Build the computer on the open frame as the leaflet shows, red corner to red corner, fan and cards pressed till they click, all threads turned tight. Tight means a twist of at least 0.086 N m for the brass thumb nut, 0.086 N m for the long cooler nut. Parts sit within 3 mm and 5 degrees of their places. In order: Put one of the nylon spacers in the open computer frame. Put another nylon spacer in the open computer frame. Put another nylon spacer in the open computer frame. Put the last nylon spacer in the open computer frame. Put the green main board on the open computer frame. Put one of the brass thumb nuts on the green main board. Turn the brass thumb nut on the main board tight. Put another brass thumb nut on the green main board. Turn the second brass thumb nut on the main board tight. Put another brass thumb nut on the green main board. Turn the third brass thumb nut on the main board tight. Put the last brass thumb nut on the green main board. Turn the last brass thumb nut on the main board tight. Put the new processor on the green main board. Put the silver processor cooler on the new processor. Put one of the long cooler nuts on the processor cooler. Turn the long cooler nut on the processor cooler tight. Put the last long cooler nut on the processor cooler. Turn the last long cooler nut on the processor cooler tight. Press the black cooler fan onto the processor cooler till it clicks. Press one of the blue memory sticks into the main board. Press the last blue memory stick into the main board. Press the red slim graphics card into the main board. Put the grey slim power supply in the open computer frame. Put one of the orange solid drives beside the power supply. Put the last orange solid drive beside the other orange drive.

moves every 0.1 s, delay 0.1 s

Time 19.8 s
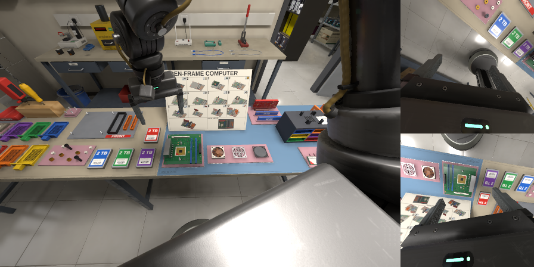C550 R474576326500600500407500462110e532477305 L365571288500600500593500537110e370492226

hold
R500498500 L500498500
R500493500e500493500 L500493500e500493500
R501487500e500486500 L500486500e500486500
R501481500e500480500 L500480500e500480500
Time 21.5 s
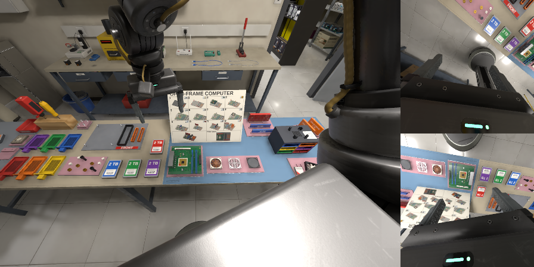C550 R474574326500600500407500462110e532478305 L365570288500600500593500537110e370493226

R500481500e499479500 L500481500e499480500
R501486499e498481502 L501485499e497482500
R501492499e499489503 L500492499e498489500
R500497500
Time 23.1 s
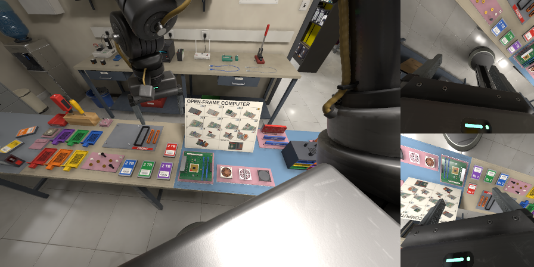C550 R473576326500600500407500462110e534477304 L365571288500600500593500537110e370492227

B524501564
L500500499 B527502570
B529502575
R499499499 B530502578
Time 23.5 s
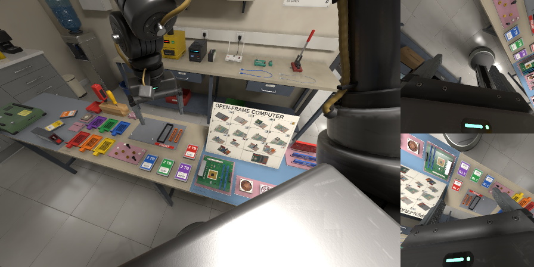C550 R473576326500600500407500462110e534477303 L365571288500600500593500537110e370492228

B530502579
B531503581
B532503584
B531503581
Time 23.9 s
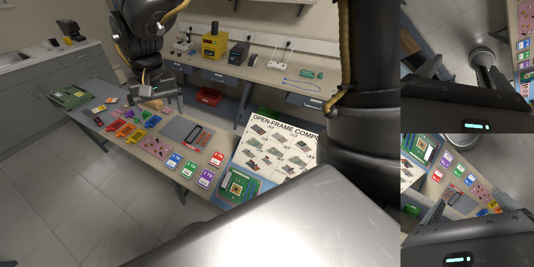C550 R473576326500600500407500462110e535477303 L365571288500600500593500537110e370492228

B531503578
B529502574
B528502572
B526502567
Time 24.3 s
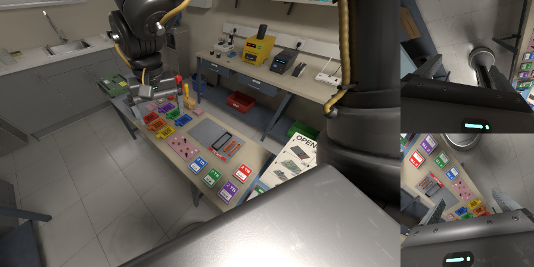C550 R473576326500600500407500462110e535477303 L365572288500600500593500537110e371492227

B524502563
B522502556
B519501548
R502500500 L501499500 B516501540
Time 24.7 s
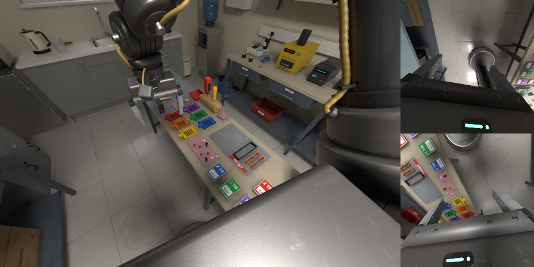C550 R473576326500600500407500462110e534477304 L365572288500600500593500537110e371492227

L502499501 B512501532
B508501524
R502499499 B505501515
R502499499 L502499500
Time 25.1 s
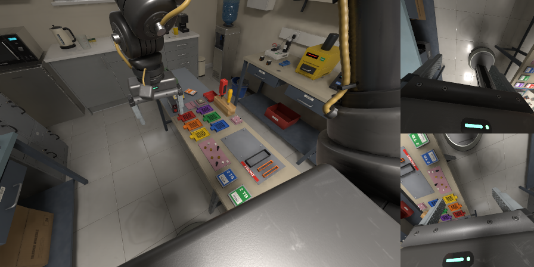C550 R473576326500600500407500462110e532477305 L365572288500600500593500537110e370492226

hold
hold
hold
hold
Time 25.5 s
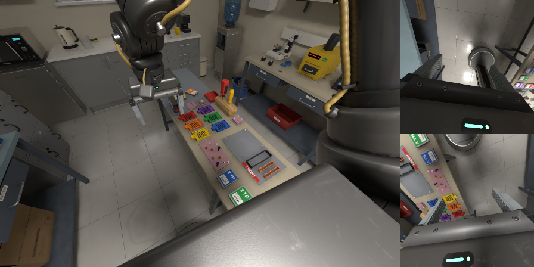C550 R473576326500600500407500462110e532477306 L365571288500600500593500537110e370492226

hold
R503504500500503500500 B500500500
R509510501500506500460
R518520503500512500460
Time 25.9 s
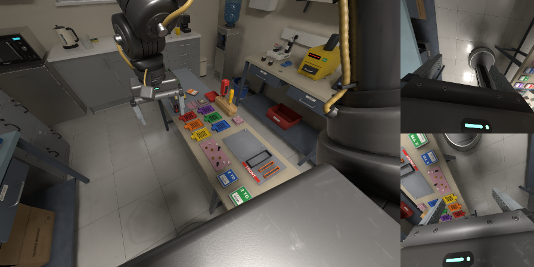C550 R475577326500600500406500465110e532477306 L365571288500600500593500537110e370492226

R525529505500518500460e515515528
R530537506500523500460e521524540
R534541507500526500460e525532547
R536543507500527500460e526536546
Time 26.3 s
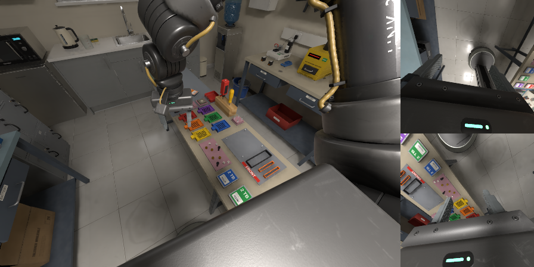C550 R485590328500600500400500493066e538483317 L365571288500600500593500537110e370492226

R536543507500527500467e526540542
R536544506500527500500e525540536
R535542506500526500500e525542532
R535542506500526500500e528547530
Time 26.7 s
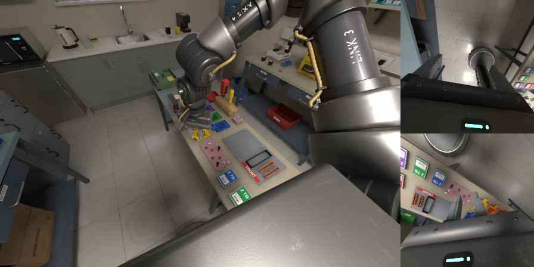C550 R501609331500600500405500533026e549500335 L365571288500600500593500537110e370492226

R535543506500526500500e529548526
R536543506500527500500e530548521
R536543507501527500500e532548517
R536543506501527499500e536551514
